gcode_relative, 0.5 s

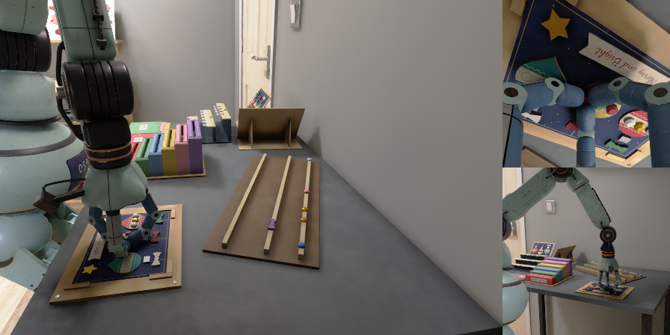R 234 -403 11, 0 0 -100, -1 100 0, 6, tips 0 -11 132, 10 6 132, -10 5 132. Base. Camera 349 -848 336, 18 90 -40, 98 -19 2

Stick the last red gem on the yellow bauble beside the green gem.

G91 G1 X0.1 Y-0.1 Z3.4 A0.0 B0.0 C0.0 S18.3
M100 (thumb) 0.0 -7.3 0.7
M100 (index) 7.1 4.0 0.8
M100 (middle) -7.1 4.9 0.9
